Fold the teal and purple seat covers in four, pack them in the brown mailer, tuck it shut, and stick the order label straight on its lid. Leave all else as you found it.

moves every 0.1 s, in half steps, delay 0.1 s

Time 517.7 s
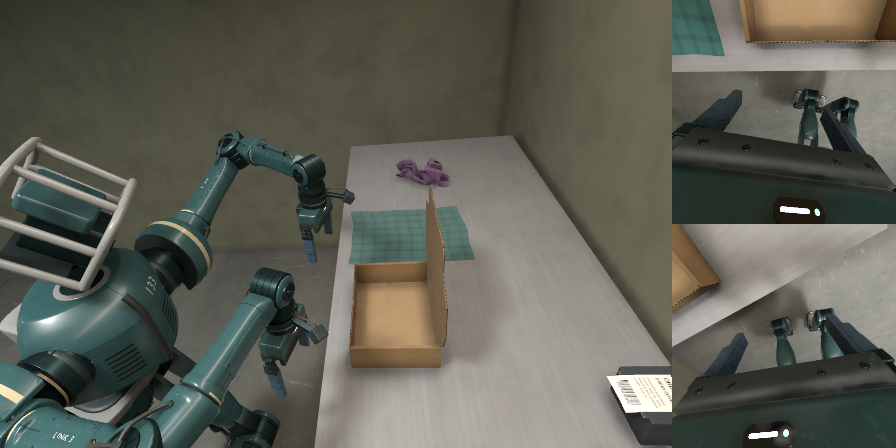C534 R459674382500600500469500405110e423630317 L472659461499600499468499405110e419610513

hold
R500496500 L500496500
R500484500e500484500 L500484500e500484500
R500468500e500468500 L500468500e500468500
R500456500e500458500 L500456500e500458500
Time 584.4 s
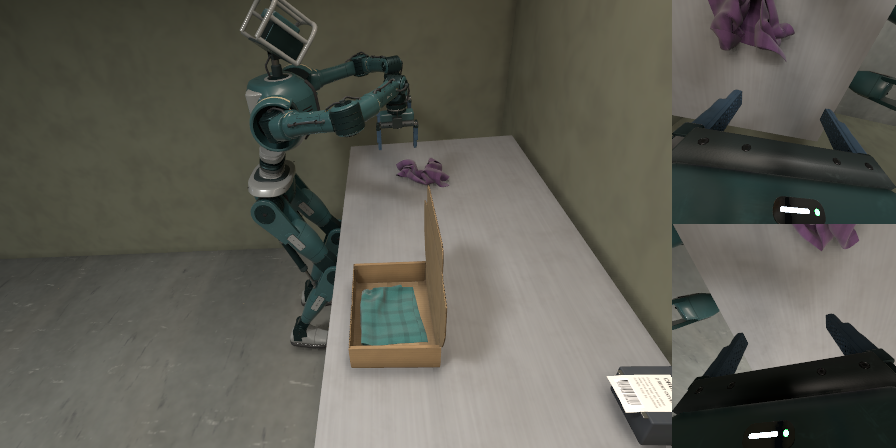C534 R538654590499600500600501494110e497600527 L542654658500600500400500507110e516613726

B501514500
B501512500
B501511500
B501509500
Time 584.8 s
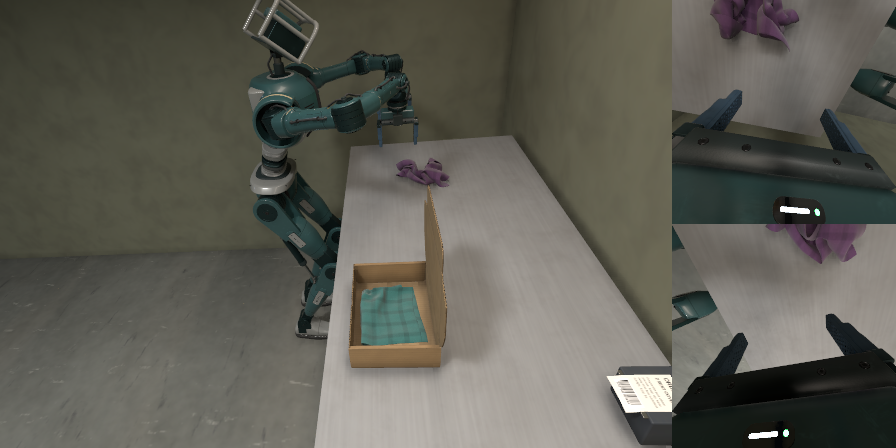C534 R539654596499600500600501494110e499600533 L543654664500600500400500507110e517613732

B501507500
B500504501
B500502501
hold
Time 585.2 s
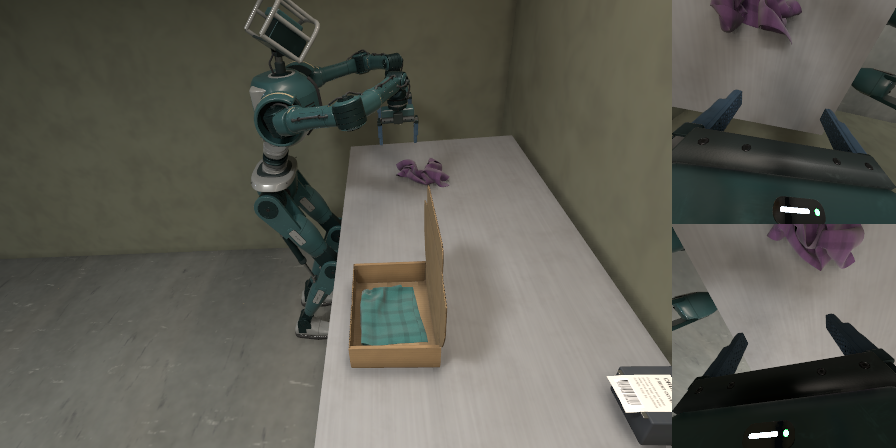C534 R539654600499600500600501494110e499600536 L544654667500600500400500507110e517613735

hold
L499518492492492497460
L494538483482482495460
L492558477475472494460
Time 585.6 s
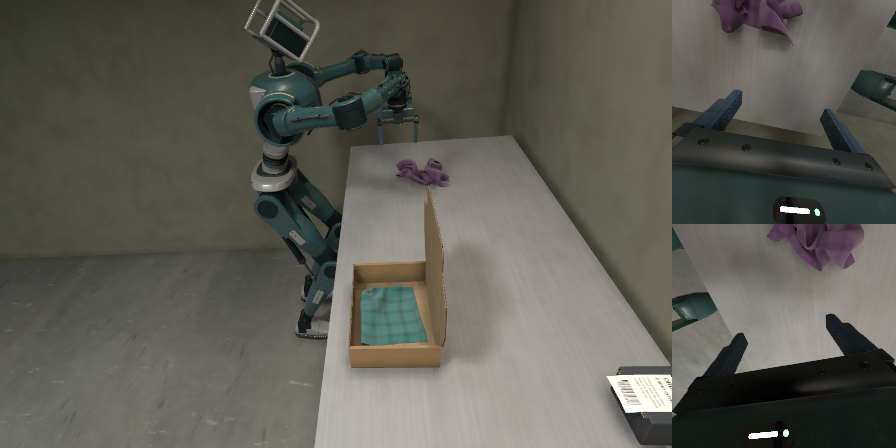C534 R540654600499600500600501494110e499600536 L544656666501600498400501504108e517614736

L491570471468466493460
L490576469465464490460
L490582467462460489461
L491582467462458489500
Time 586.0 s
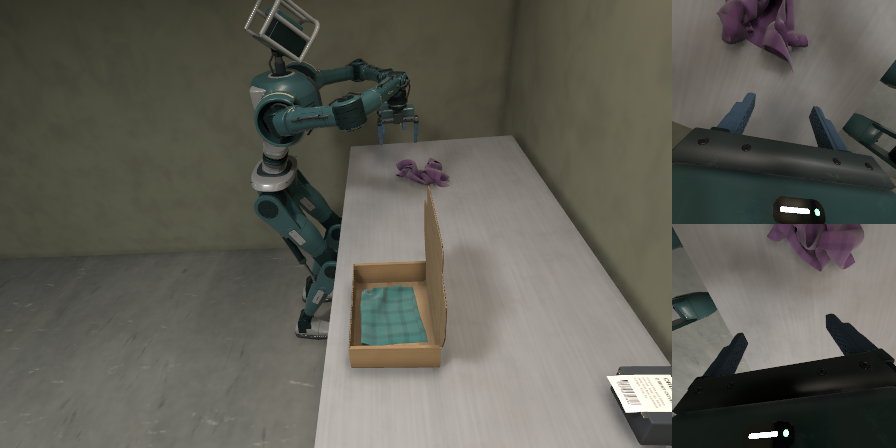C534 R540654600499600500600501494110e499600536 L542670660510597477402505479072e512625743

L491582467462460489500
L493578466465466490500e469556514
L499574468472472491500
L506564469482482495500
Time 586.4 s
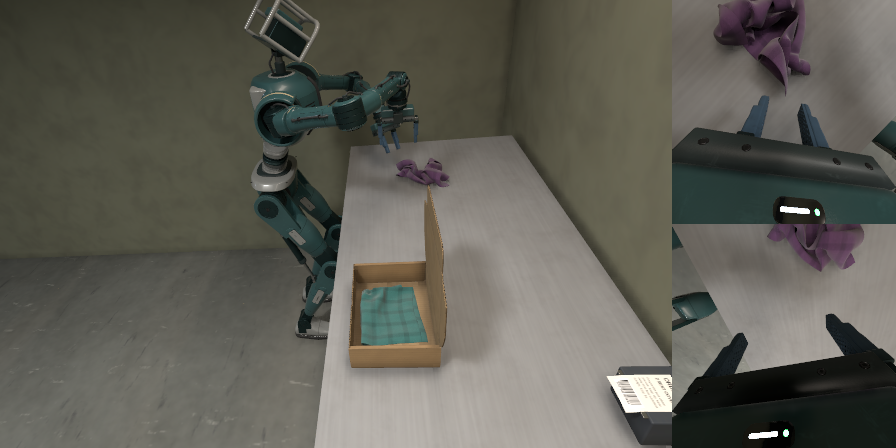C534 R539654600499600500600501494110e499600536 L541688653527586457413502450042e505638748

L512550473493492499500
L515542475
L513534481
L507520490
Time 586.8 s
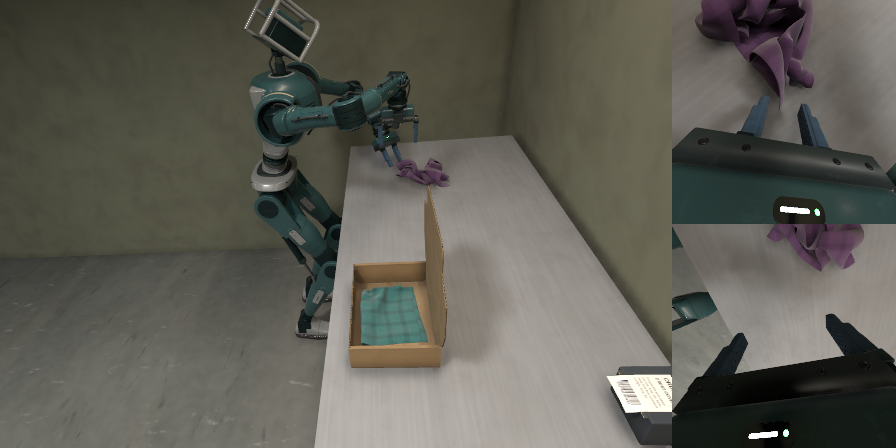C534 R540654600499600500600501494110e499600536 L543700647533582453418500442042e505647744

hold
hold
hold
L500500500499500498460
L500500500499500498460
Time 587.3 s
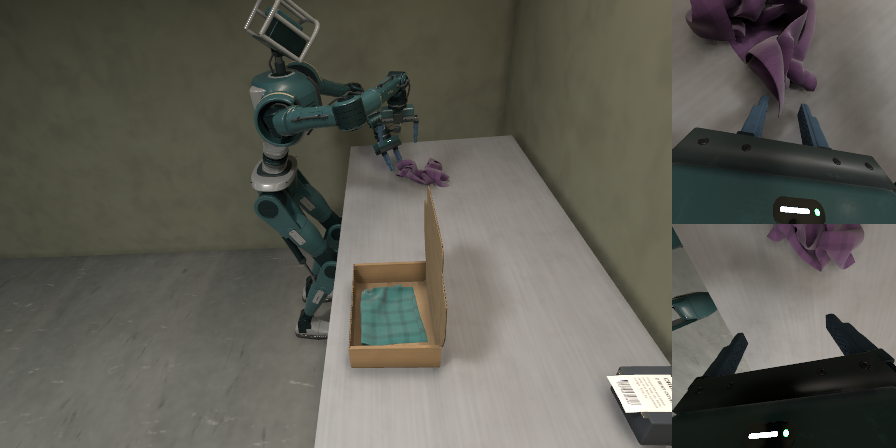C534 R539654600499600500600501494110e499600536 L544703646533582453418500443042e505649742

L500500500500500500461
hold
hold
hold
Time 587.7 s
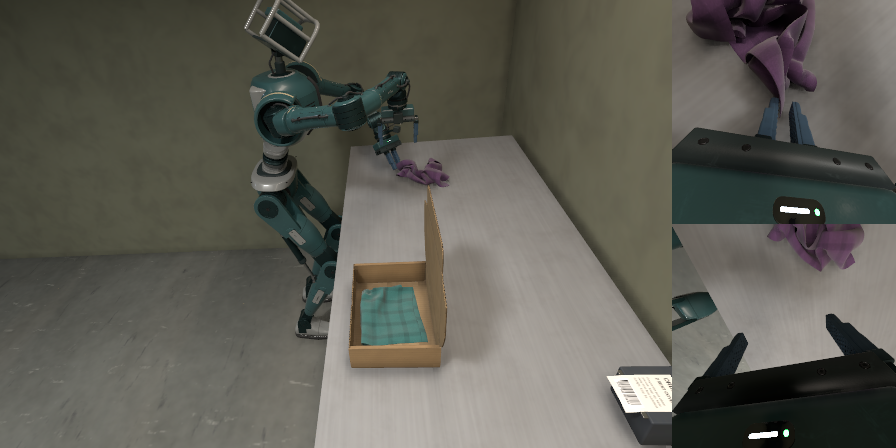C534 R539654600499600500600501494110e499600536 L544703646533582453418500443012e505649743

hold
hold
hold
hold
R497500499506502499460 L501474502503502501500
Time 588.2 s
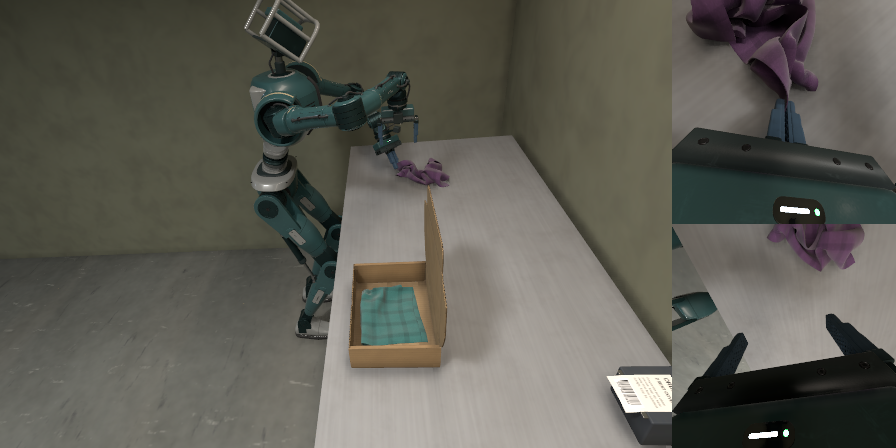C534 R539654600499600500600501494110e499600536 L544703646533582453418500443002e505649743

R496502500514502496500 L503446503505506502500
R493502499520504495500 L503422503508508503500
R490502498526506495500 L503406503510510502500
R490504498528506494500 L504396505510510502500e526436495
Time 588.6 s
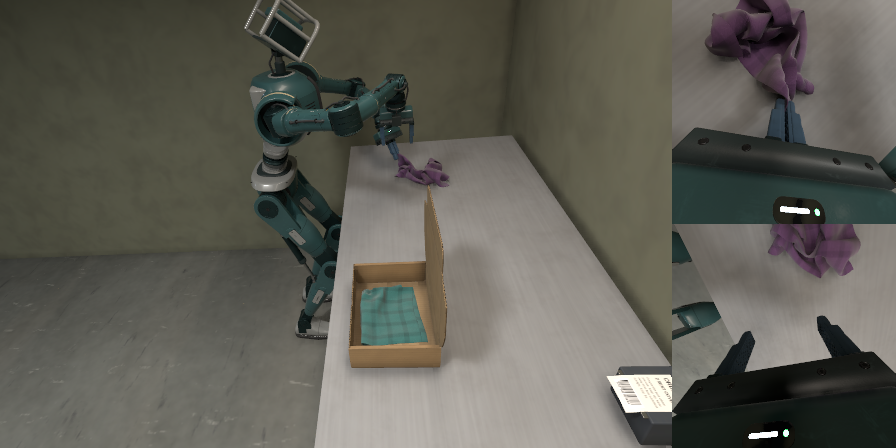C534 R538655600503599514600499490079e494604529 L544686646529585456415502448002e509640743

R490502498528506494500 L504396505511512504500
R488502499528506494500 L504392505511512504500
R488502499530506493500 L504394505511512504500
R488502499532506492500 L504394505513514505500
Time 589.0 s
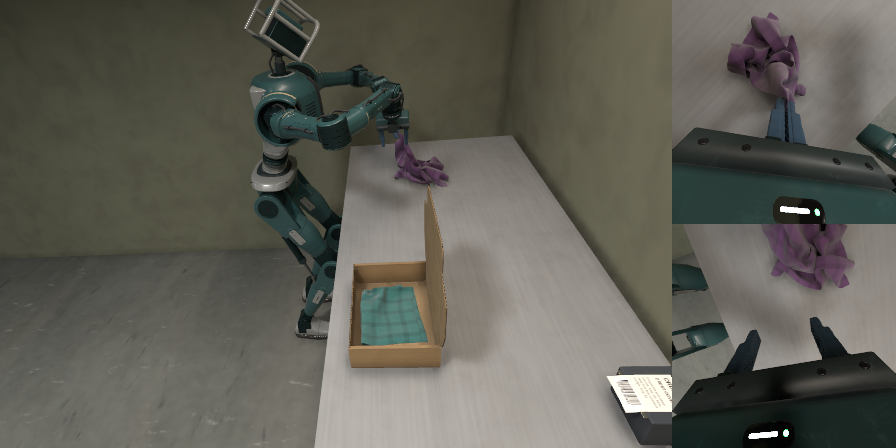C534 R536655599508594532599497486070e487608523 L545666647524588460411503454002e512630742

R488502499534506493500 L505392506515518504500
R488502497536506492500 L508396507518520505500
R487500495538508492500 L509396509520520506500
R485498496541508493500 L507396510522524505500e517426455
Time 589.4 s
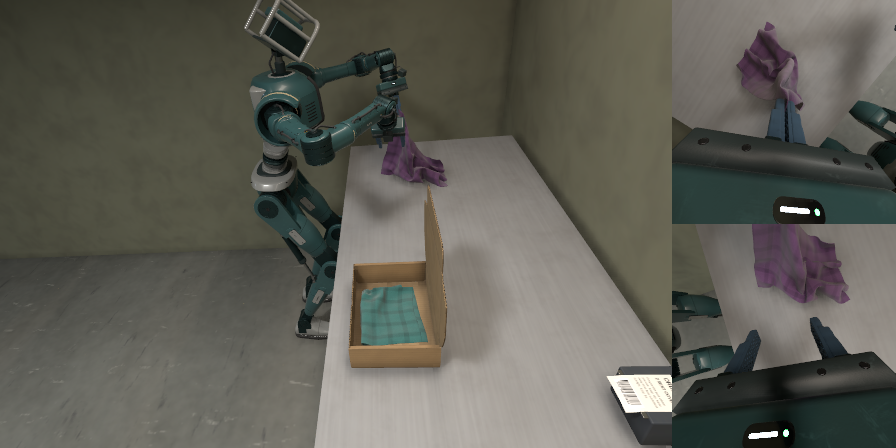C534 R533655599515582555598495480070e475614515 L546643649516593468405505468002e517617736

R485498496544508491500 L508396512525526506500
R484498494546508490500 L508394514527528505500e505412447
R483498492544508491500 L510396513527528507500e491396447
R483496492542508490500 L510400513525526506500e480392447
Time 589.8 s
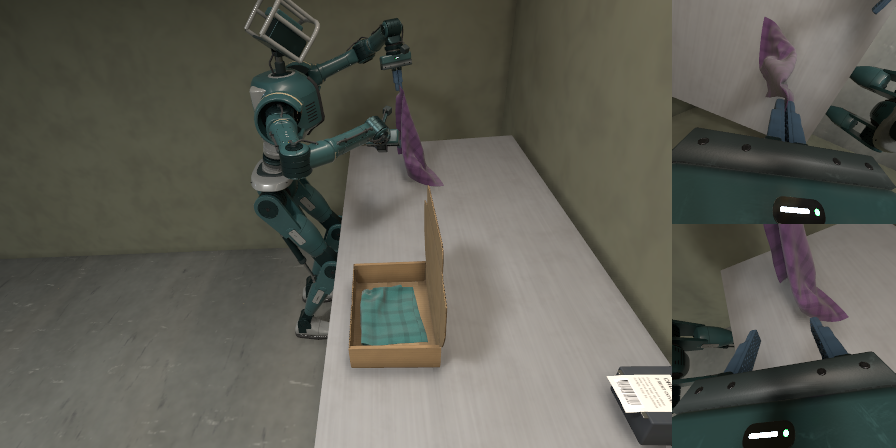C534 R530655598524558578596497473070e459620509 L548619652506598483401504489002e520599726

R485498491540508491500 L508408514522524505500e472402449
R490498492532508492500 L508426512520520504500e472424453
R493498494522506495500 L506448508514514502500e479448463
R497498499512502497500 L504474505507508501500e489474481
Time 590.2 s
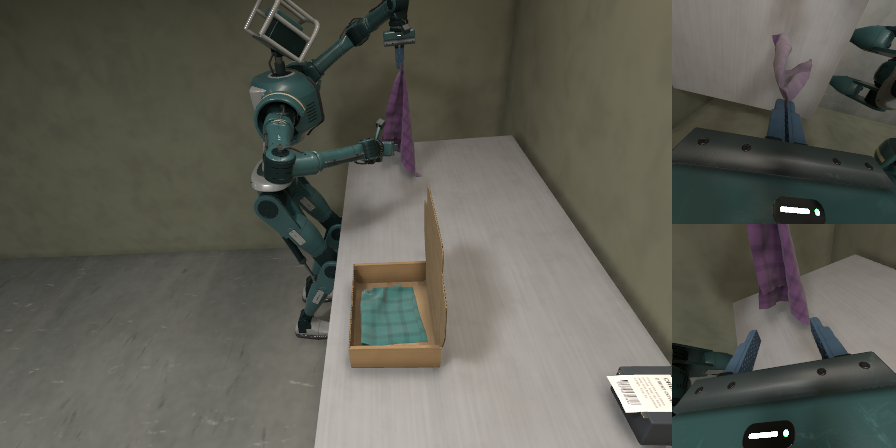C534 R527654596532533589594500466070e447621507 L549600654500600499400500507002e514576712

R498500501 L501492502
hold
hold
R500500500
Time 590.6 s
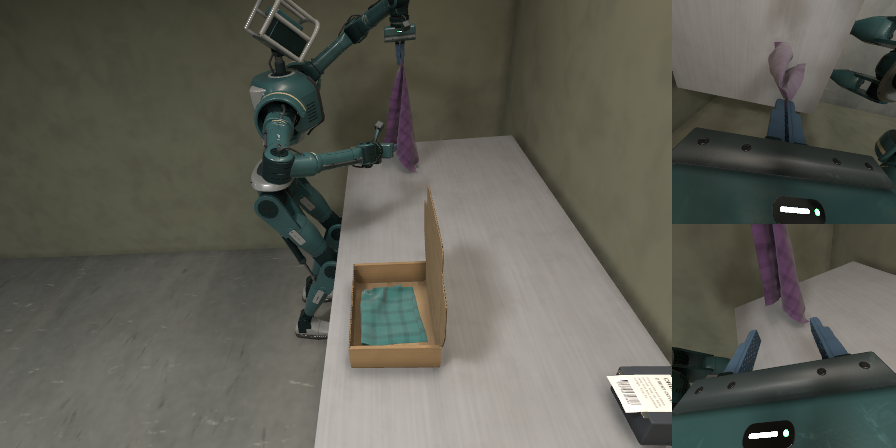C534 R527654596533531589594500466070e447621507 L549599654500600500400500509002e513575712

hold
hold
hold
hold
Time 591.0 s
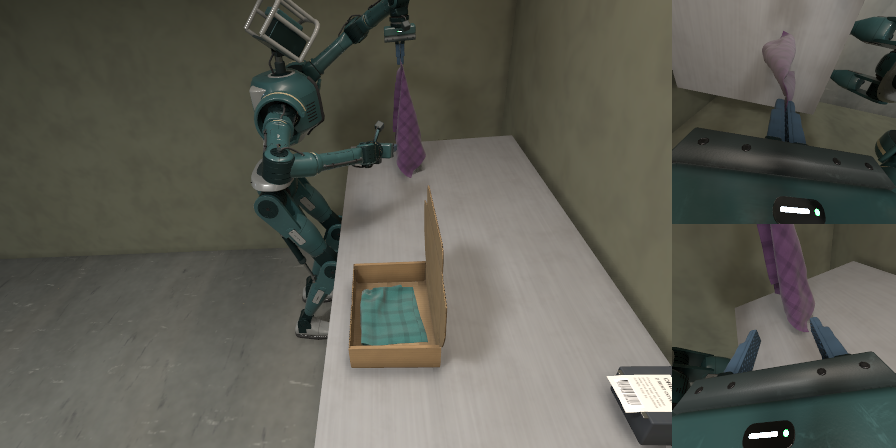C534 R527654596532531589594500466070e447621507 L549599654500600500400500508002e513575712

hold
hold
hold
hold
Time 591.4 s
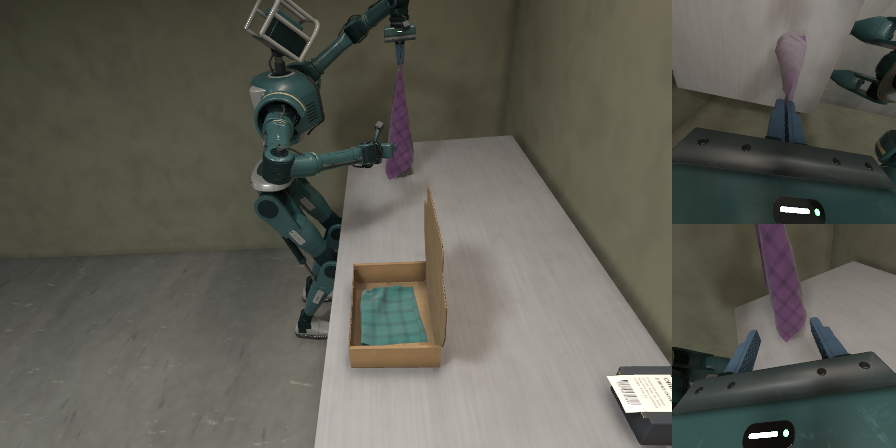C534 R527654596532531589594500466070e447621507 L549599654500600500400500508002e513575712

hold
hold
hold
hold
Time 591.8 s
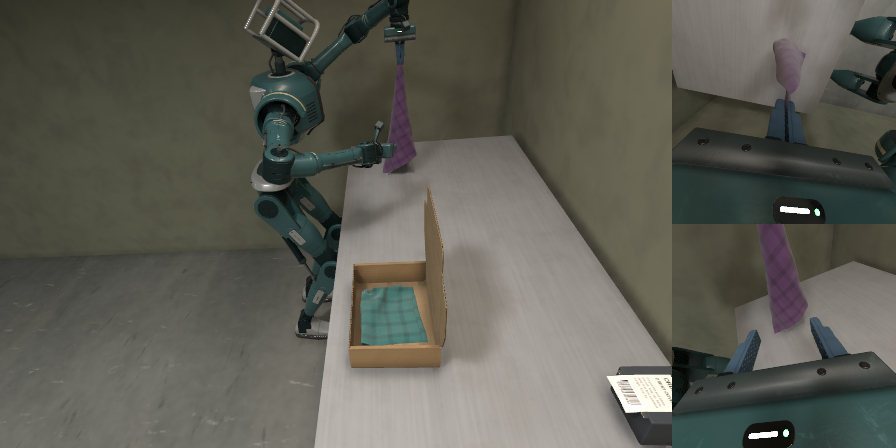C534 R527654596532531589594500466070e447621507 L549599654500600500400500508002e513575712

hold
hold
hold
hold
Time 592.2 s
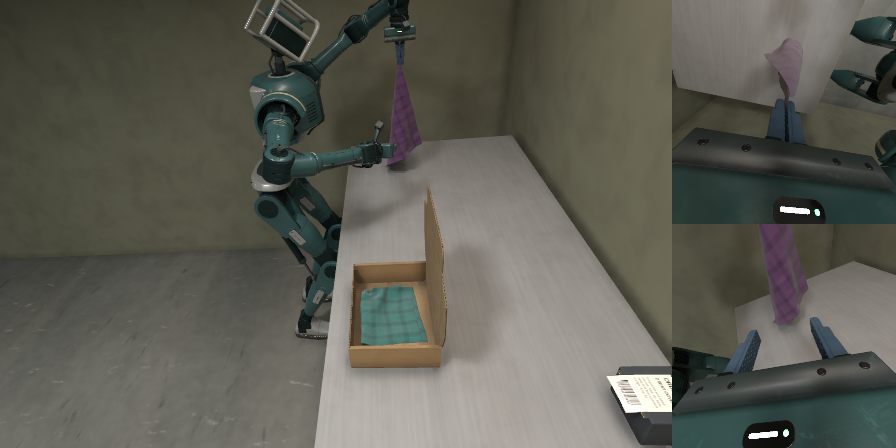C534 R527654596532531589594500466070e447621507 L549599654500600500400500508002e513575712

hold
hold
hold
hold
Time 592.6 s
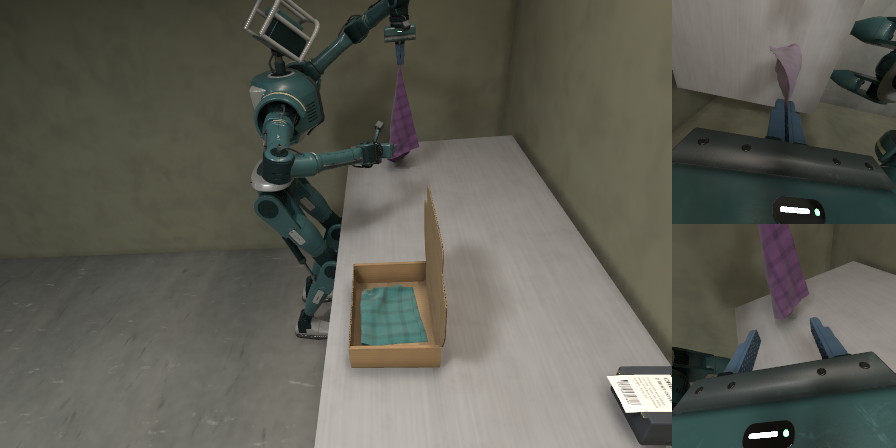C534 R527654596532531589594500466070e447621507 L549599654500600500400500508002e513575712

hold
hold
hold
hold
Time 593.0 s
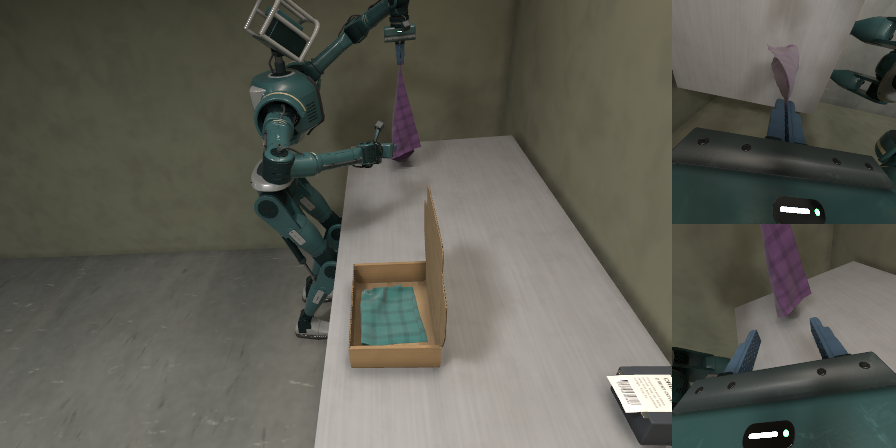C534 R527654596532531589594500466070e447621507 L549599654500600500400500508002e513575712

hold
hold
hold
hold
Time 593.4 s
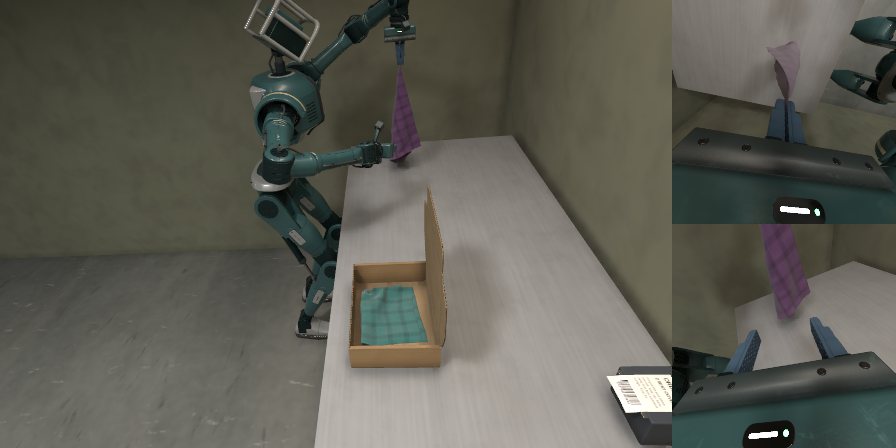C534 R527654596532531589594500466070e447621507 L549599654500600500400500508002e513575712

hold
hold
hold
hold
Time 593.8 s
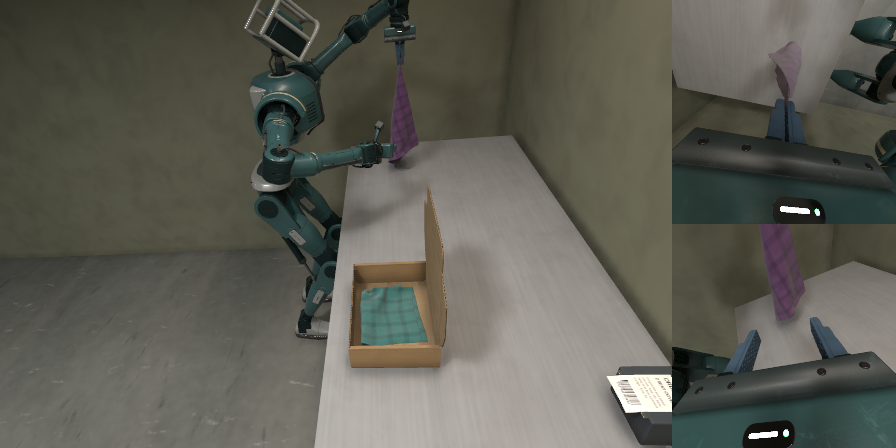C534 R527654596532531589594500466070e447621507 L549599654500600500400500508002e513575712

hold
hold
hold
hold
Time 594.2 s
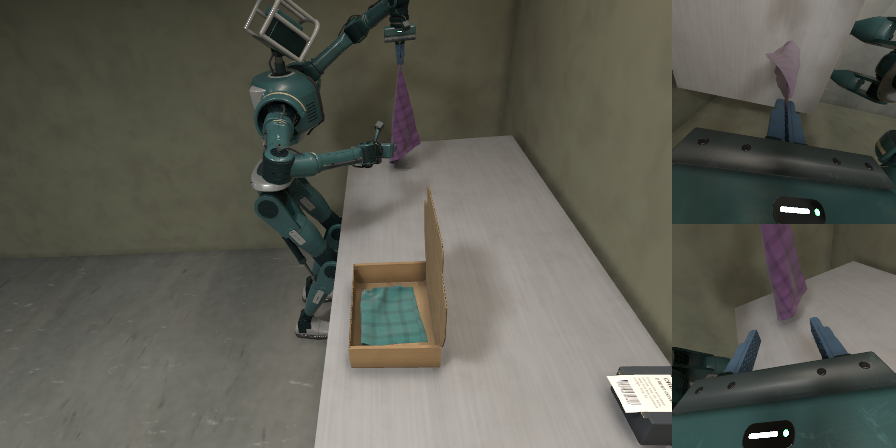C534 R527654596532531589594500466070e447621507 L549599654500600500400500508002e513575712

hold
hold
R503504507 L500498500500516500500e491490500
R508506514500498500500 L501496502500534500500e485478500
R512508521500496500500 L501494502500548500500e480472500
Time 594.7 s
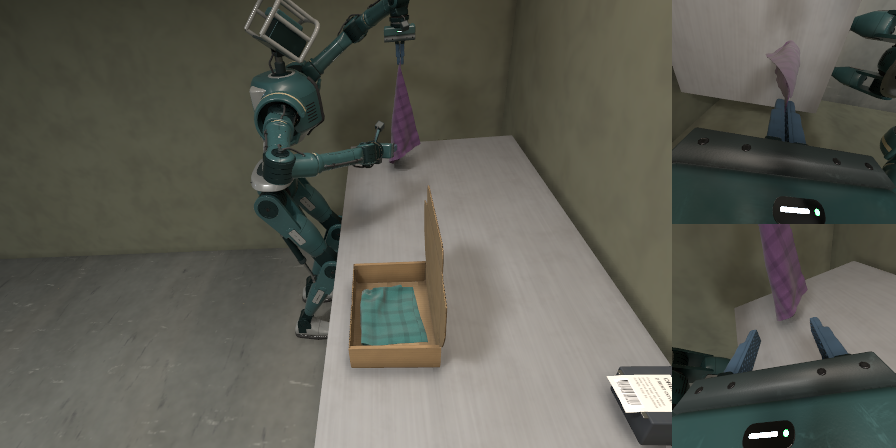C534 R527655597532531589594500466070e448622507 L549599654500600500401500517002e513574712

R514512526498496501500 L502492499500558500500e483476497
R516514530498496501500 L502492499500564500500e486480493
R518514529498496501500 L500492500502568499500e494490496
R518514529498496501500 L498492501502568499500e497494497
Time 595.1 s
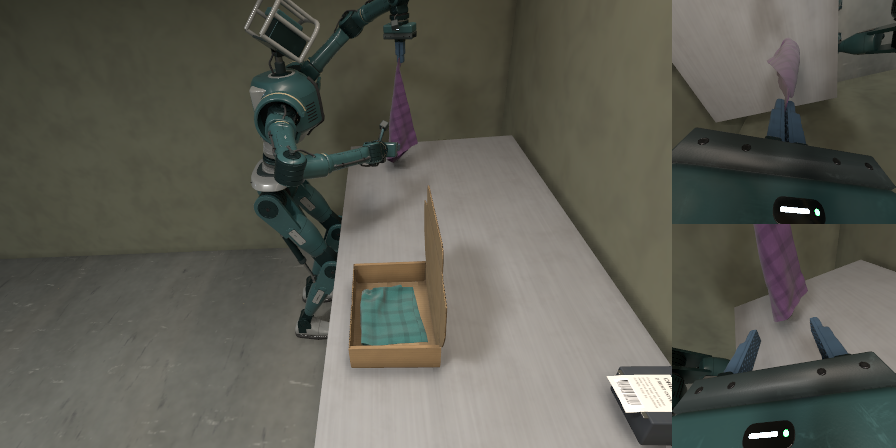C534 R531657603529532590595500469070e455624508 L550597654500600500418500558002e509569711

R518514529 L500494500501568502500e496492495
R518514529498496501500 L500492500501570502500
R518514529 L500490500500568500500e498496496
R515512528498496501500 L500494500500562500500e492492497
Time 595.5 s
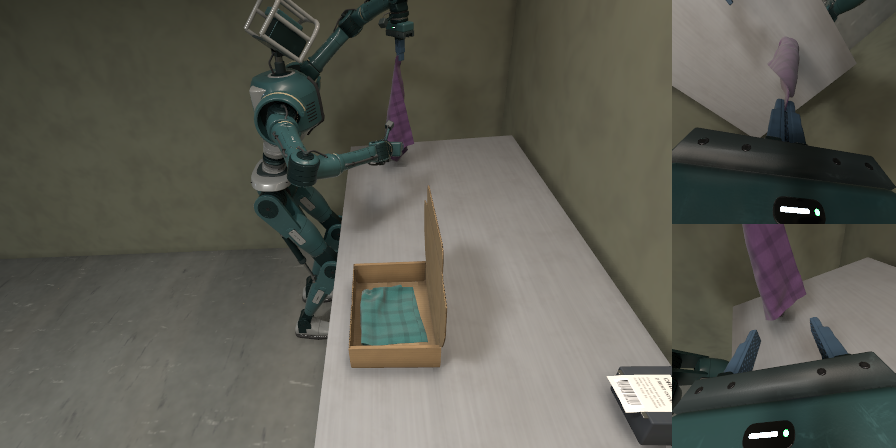C534 R534660610526533591596500472070e463627511 L550596654500600500458500591002e509568710

R513510525 L500494500500556500500
R511508519e524500509 L500494500500546500500
R508506512500498500500 L500496500501532502500
R503504507 L500498500500516500500
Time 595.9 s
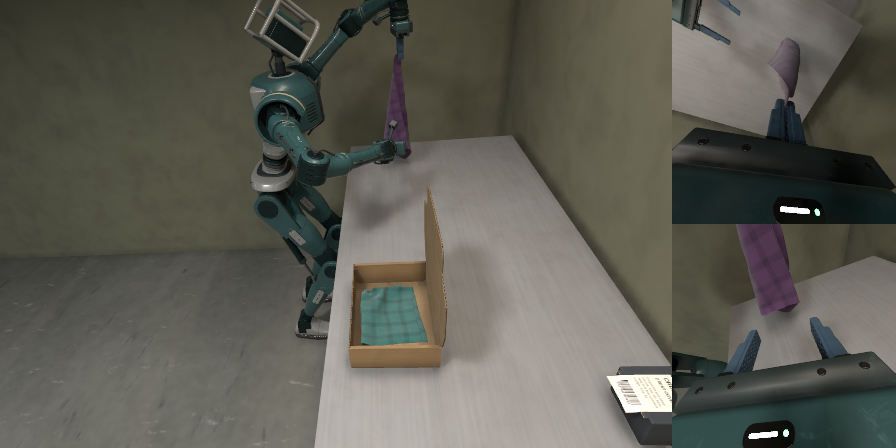C534 R537663615524534591597500474070e470629513 L550594654500600500495500600002e508568710

L500500500500506500500
hold
hold
hold
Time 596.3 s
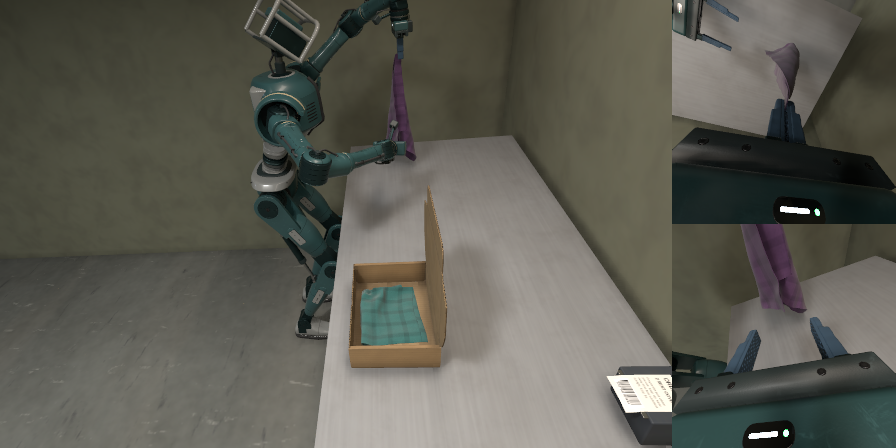C534 R537663615524534591597500475070e471629514 L550594655500600500500500600002e509569710

hold
hold
hold
hold
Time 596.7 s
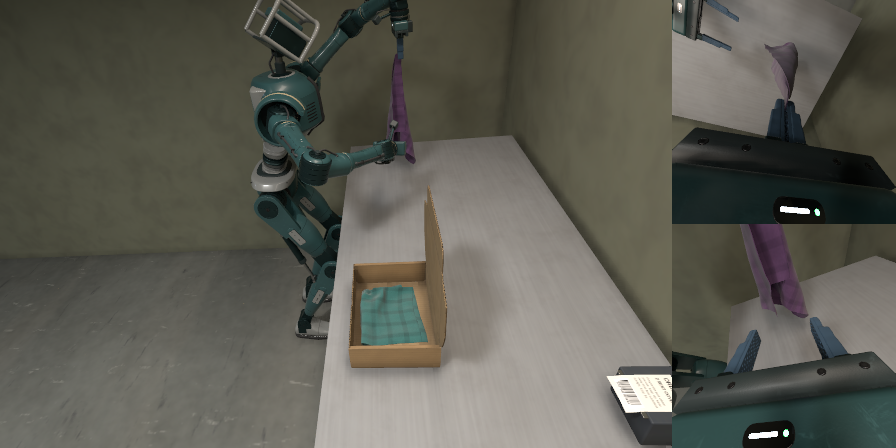C534 R537663615524534591597500475070e471629514 L550594654500600500500500600002e509569710

hold
hold
hold
hold
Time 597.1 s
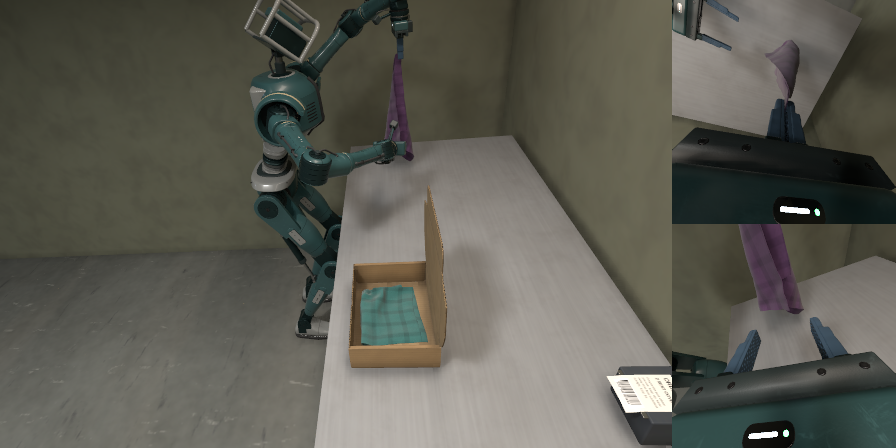C534 R537663615524534591597500475070e471629514 L550594654500600500500500600002e509569710

hold
hold
hold
hold
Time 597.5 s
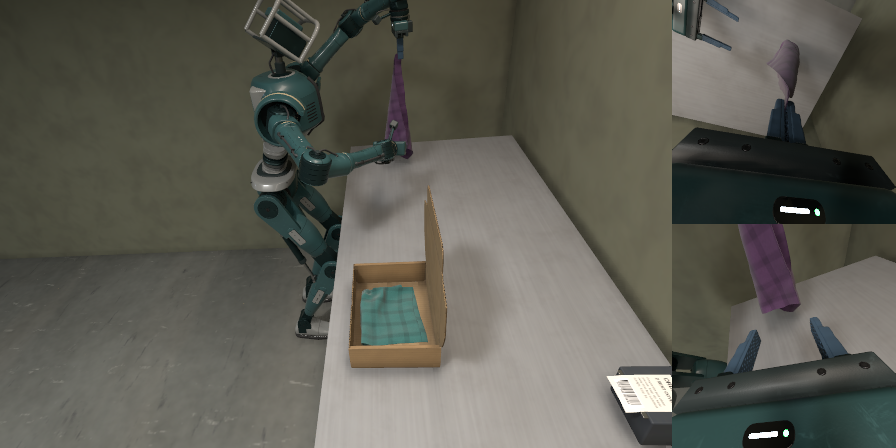C534 R537663615524534591597500475070e471629514 L550594654500600500500500600002e509569710

hold
hold
hold
hold
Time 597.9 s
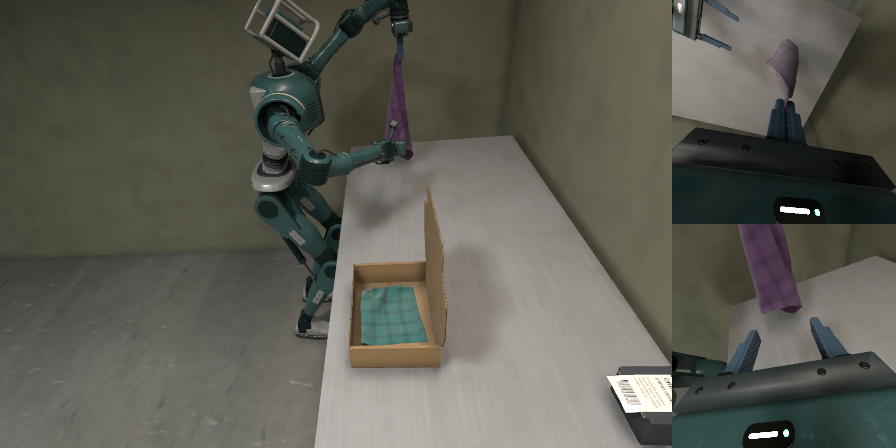C534 R537663615524534591597500475070e471629514 L550594654500600500500500600002e509569710

hold
hold
hold
hold
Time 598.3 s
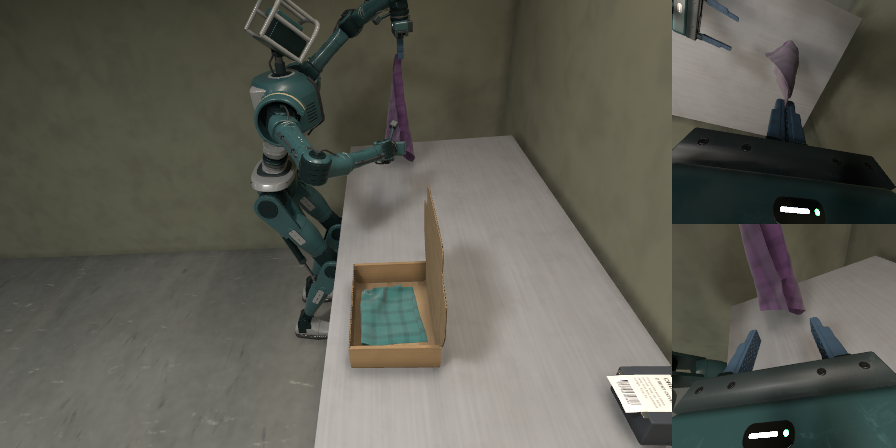C534 R537663615524534591597500475070e471629514 L550594654500600500500500600002e509569710

hold
hold
hold
hold
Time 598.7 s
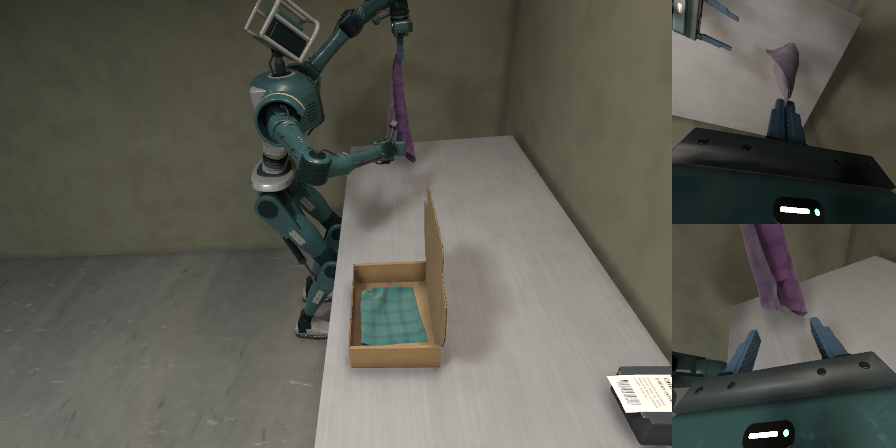C534 R537663615524534591597500475070e471629514 L550594654500600500500500600002e509569710

hold
hold
hold
hold
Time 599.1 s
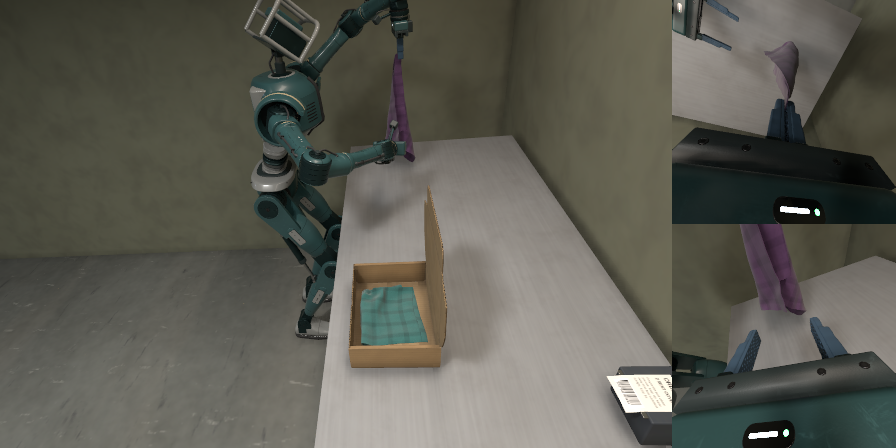C534 R537663615524534591597500475070e471629514 L550594654500600500500500600002e509569710

hold
hold
hold
hold
